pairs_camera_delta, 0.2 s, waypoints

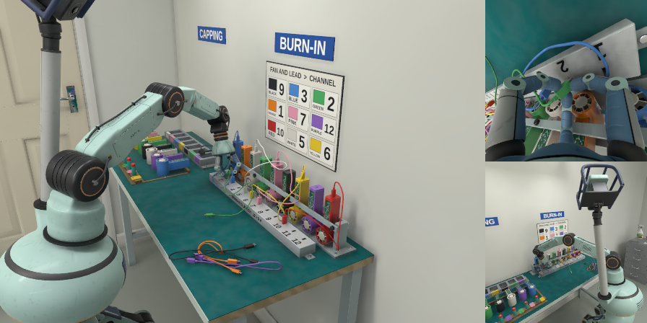R -62 61 1588, 16 99 5, 55 -13 83, 15, tips 0 -17 132, 14 8 131, -11 8 132. Base. Camera 683, -1 -93 -37

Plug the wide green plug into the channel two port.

position x=-3 y=-6 z=+8 rotation rx=+0.6 ry=-0.9 rz=+2.3 grip=-14 thumb thumb_x=+0 thumb_y=+4 thumb_z=-2 index index_x=-2 index_y=-2 index_z=-2 middle middle_x=+5 middle_y=-4 middle_z=-3 | base forward=+0 left=+0 turn_left=+0.0
